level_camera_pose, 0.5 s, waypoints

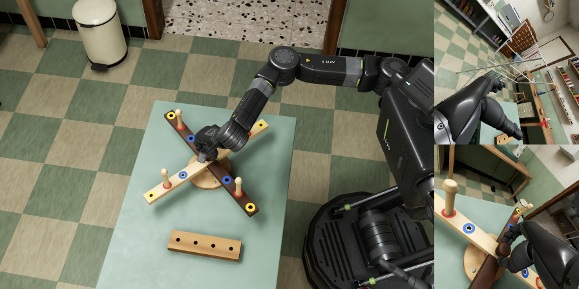R -80 1353 850, 0 100 0, -67 0 74, 30, tips 15 23 125, 24 68 126, 6 69 126, -9 41 57, -22 40 52. L 308 1086 326, -95 6 32, 28 -34 90, 96, tips 15 12 123, 21 -106 124, 4 -106 125, -13 -107 122, -28 -104 102. Base. Camera 1464, -3 84 55, 100 4 0
R480838463500600500433500574030t500500500i500500500m500500500r500500500l500500500 L577772332405506532528466590096t500500500i500500500m500500500r500500500l500500500 B500500500

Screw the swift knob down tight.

R480838463500600501400500494040t500496500i500506500m500505500r500499504l501499505
